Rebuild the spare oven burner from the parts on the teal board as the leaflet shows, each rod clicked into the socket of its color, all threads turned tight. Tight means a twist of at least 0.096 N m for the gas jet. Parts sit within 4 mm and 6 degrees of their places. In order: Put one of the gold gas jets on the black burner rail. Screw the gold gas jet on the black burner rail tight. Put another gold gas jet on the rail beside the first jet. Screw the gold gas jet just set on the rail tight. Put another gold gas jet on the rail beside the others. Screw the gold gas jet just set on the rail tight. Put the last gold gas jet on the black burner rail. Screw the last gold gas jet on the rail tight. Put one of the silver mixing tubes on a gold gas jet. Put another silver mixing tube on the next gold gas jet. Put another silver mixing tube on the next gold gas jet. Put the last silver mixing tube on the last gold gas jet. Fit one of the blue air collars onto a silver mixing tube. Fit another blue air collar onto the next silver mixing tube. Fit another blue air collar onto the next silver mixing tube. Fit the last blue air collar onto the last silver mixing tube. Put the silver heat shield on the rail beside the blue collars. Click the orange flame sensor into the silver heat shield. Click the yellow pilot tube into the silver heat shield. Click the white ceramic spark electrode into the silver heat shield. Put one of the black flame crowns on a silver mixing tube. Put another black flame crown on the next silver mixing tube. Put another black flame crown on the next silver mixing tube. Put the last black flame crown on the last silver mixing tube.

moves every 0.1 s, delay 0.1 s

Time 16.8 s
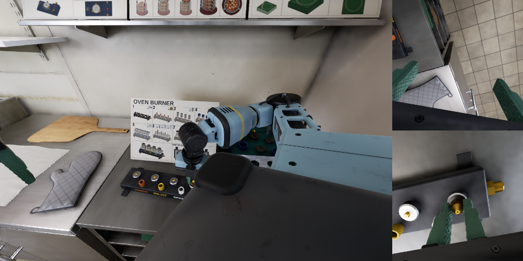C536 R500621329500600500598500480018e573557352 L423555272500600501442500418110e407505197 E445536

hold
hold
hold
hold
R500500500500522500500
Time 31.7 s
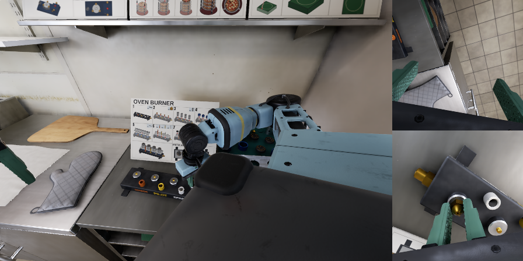C536 R500622329499600500408499460018e574558351 L423555272500600501442500418110e408505197 E445536

R500500501500553499500
R500500501501553499500
R500500501501554499500
R500500501500554499500
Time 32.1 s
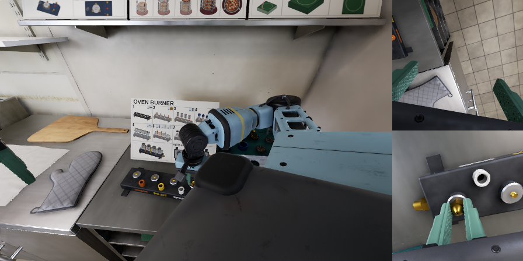C536 R500622329499600500408499539018e574559351 L423555272500600500442500418110e408505197 E445536

R501500501500549499510e499498500
R501500501500531499500
hold
hold
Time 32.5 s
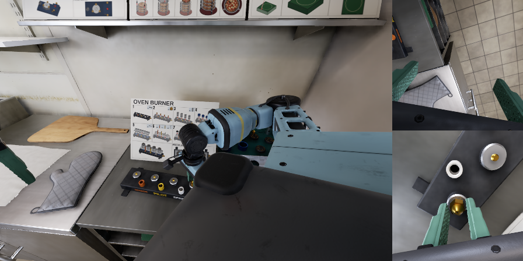C536 R500622329499600500444499583028e573558351 L423555273500600500442500418110e407505197 E445536

R500500500500496500500
R500500500500478500500
R500500500500458500500
R500500500500448500500
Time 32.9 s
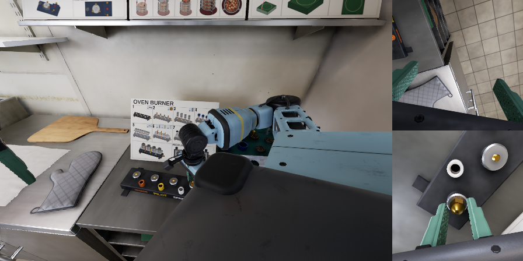C536 R500622329500600500427500568028e573558351 L423555273500600500442500418110e407505197 E445536

R500500500500447500500
R500500500500447501500
R500500500500447501500
R500500500500447500500
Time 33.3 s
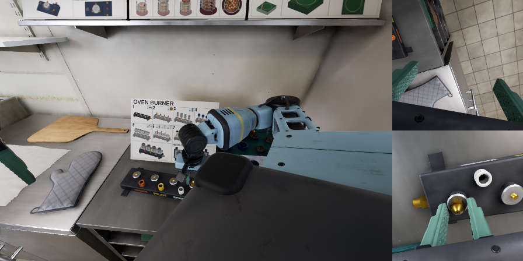C536 R500622329499600500400499494028e574559351 L423555273500600500442500418110e407505197 E445536

R500500500500447500500e498497501
R500500500500447500500
R500500500500447500500
R500500500500447500500
